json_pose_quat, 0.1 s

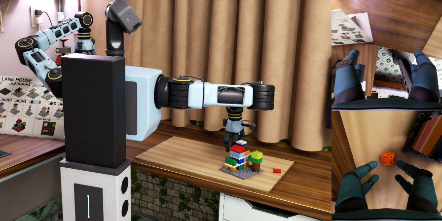R 462 -364 808, 9 -2 -100, -97 21 -10, 39, tips 18 -27 131, 19 28 131, -19 27 131, -19 -27 131. L 452 349 1106, 0 0 -100, 0 -100 0, 112, tips 19 66 131, 19 -66 131, -19 -66 131, -19 66 131. Base. Camera -1283 -651 1453, 91 32 -27, 33 -94 1
{"right": {"position": [0.462, -0.364, 0.808], "rotation": [0.030, -0.629, 0.776, -0.039], "gripper": 0.039, "thumb": [0.018, -0.027, 0.131], "index": [0.019, 0.028, 0.131], "middle": [-0.019, 0.027, 0.131], "ring": [-0.019, -0.027, 0.131]}, "left": {"position": [0.452, 0.349, 1.106], "rotation": [0.000, 1.000, 0.000, -0.001], "gripper": 0.112, "thumb": [0.019, 0.066, 0.131], "index": [0.019, -0.066, 0.131], "middle": [-0.019, -0.066, 0.131], "ring": [-0.019, 0.066, 0.131]}, "base": [0.000, 0.000, 0.000]}

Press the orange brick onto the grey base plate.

{"right": {"position": [0.462, -0.364, 0.807], "index": [0.019, 0.029, 0.130]}}
